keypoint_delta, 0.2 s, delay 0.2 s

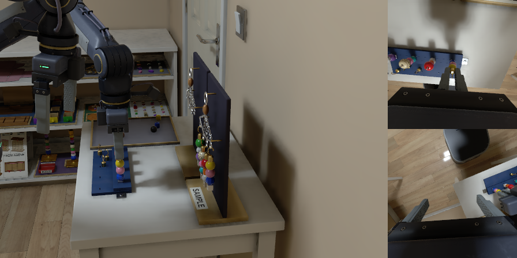R -252 326 854, -12 99 0, 14 2 99, 110. L -176 502 1066, 0 100 1, 17 1 -98, 11. Base. Camera 594, 0 38 92, 100 0 0

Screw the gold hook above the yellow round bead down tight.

R500500500500500500500500500 L500501500494499511504499489 B500500500
